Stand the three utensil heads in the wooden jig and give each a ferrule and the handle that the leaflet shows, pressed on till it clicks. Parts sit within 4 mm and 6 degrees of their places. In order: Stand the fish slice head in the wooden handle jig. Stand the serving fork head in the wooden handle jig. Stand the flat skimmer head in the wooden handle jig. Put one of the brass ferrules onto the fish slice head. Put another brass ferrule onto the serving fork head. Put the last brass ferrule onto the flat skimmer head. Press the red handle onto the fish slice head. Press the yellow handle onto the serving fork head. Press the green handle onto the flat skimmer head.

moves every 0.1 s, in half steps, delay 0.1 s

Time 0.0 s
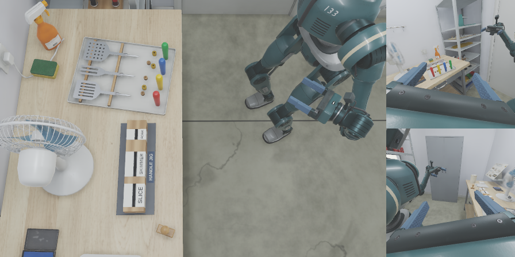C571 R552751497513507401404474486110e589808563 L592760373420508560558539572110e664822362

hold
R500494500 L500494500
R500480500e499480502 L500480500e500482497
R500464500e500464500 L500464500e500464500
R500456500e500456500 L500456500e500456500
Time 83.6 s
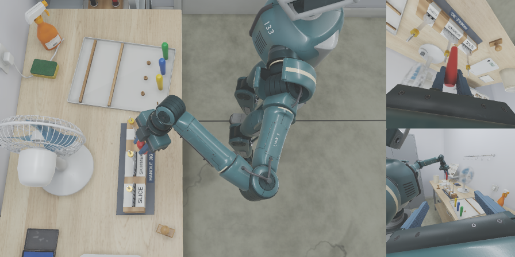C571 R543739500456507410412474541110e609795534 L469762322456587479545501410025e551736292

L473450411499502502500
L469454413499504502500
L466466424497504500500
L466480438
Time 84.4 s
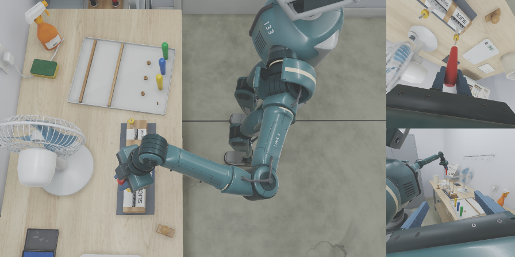C571 R542739500456507410412474541110e609795534 L458752296454586480541501409025e551735292

hold
hold
L499508502
L498516499
L498520499
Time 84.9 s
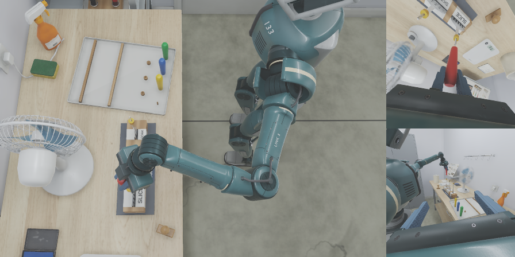C571 R543739500456507410412474541110e609795534 L458753296454586480541501409025e551735292

L500518500
L500516500
L500516500
L500512500
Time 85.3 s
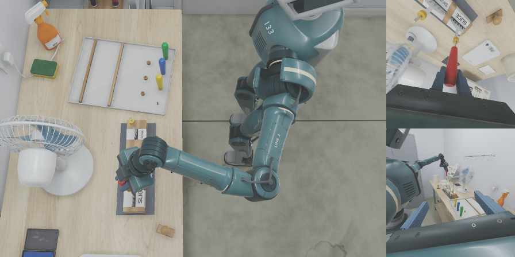C571 R542739500456507410412474541110e609795534 L458757296454586480541501409025e552737292

hold
hold
L500498500
L500500500
L497514500
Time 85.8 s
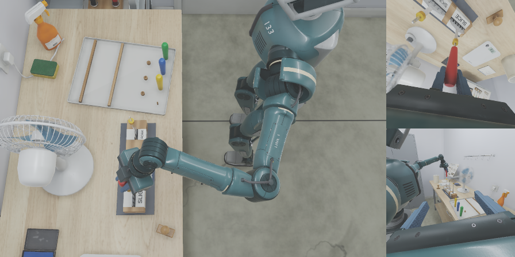C571 R542739500456507410412474541110e609795534 L458759296454586480541501409025e552737292

L496530499
L496536499
L497532500
L497524500
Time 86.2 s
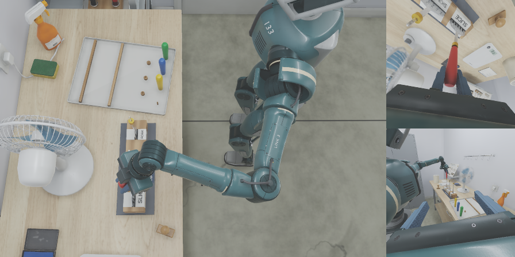C571 R542739500456507410412474541110e609795534 L457765296454586480541501409025e553738291

L500520500
L498528499
L500534497
hold
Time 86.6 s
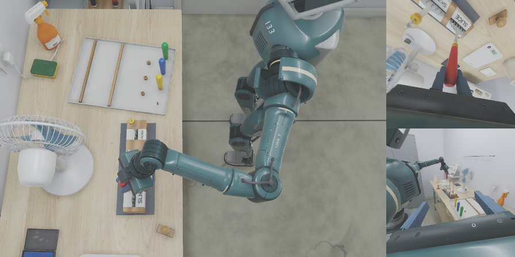C571 R543739500456507410412474541110e609795534 L457766297453586479541500409025e553739291

hold
L497524498
L497514498
L498504496
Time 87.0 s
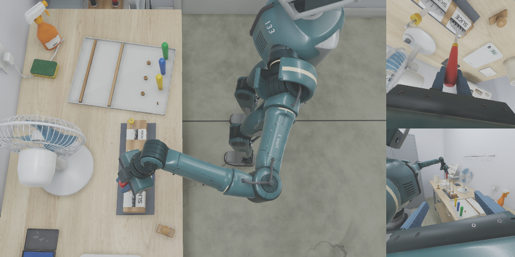C571 R543739500456507410412474541110e609795534 L457766297453586479541500409025e554739291

L498494499501500498500
L500492500
hold
L500496500
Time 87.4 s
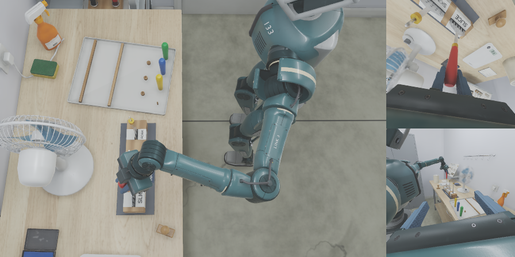C571 R542739500456507410412474541110e609795535 L457765296454586480541500409025e553739291

hold
hold
L500504500
L500510500500500500521
L502508501
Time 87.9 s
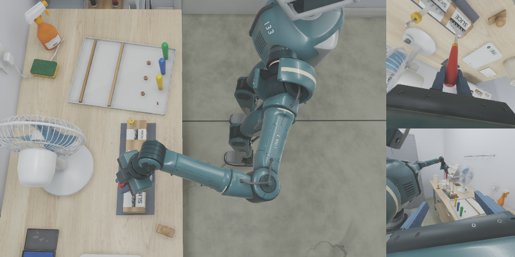C571 R542739500456507410412474541110e609795534 L457765296454586480541501409025e553739291

hold
hold
hold
hold
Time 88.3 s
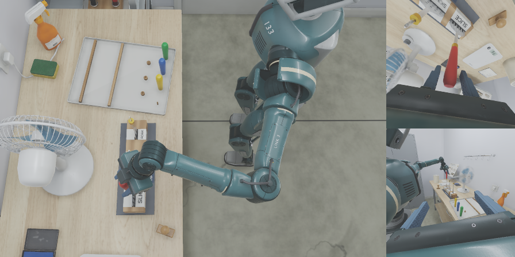C571 R542739500456507410412474541110e609795534 L457766296454586480541501409046e553739291

hold
hold
L517480507
L534460517
L546458536
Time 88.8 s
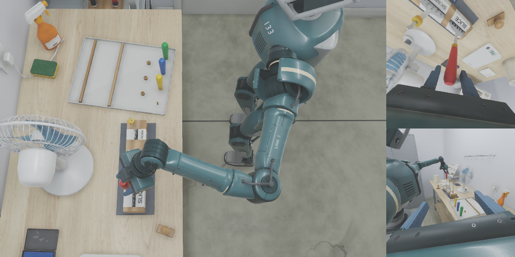C571 R542739500456507410412474541110e609795534 L459763297454586480541501409046e554739291

L546470553
L542488572501500498500
L539504590
L534516596
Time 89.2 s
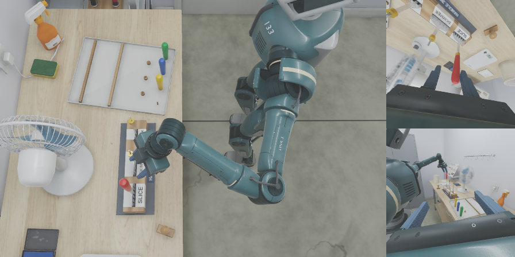C571 R542739500456507410412474541110e609795534 L469758310454586480541501409046e557740290

L531520597501500498500
L527522596502500497500
L525524595e468474514
L524526596e464468516
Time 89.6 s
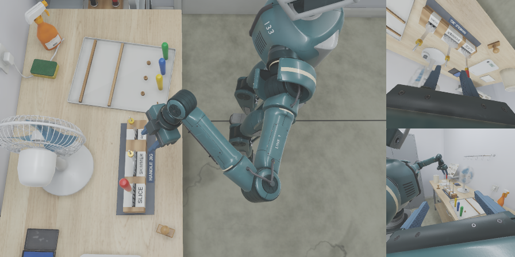C571 R543739500456507410412474541110e609795534 L476763331455587480541501409046e553738291

L521528597
L520530596501500498500
L518532594
L517536593
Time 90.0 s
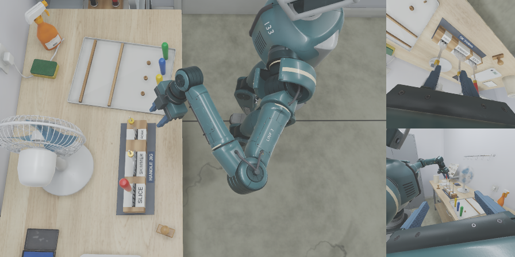C571 R542739500456507410412474541110e609795535 L481769352455587480542500409046e543731296

L515538592
L512540593e428468562
L511542591
L510546589500502500500
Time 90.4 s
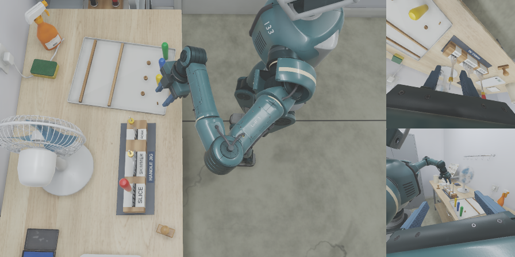C571 R542739500456507410412474541110e609795534 L485778373455587480542500409046e527724308

L508550587
L507552586
L504556584
L502560580500502500500e452516591
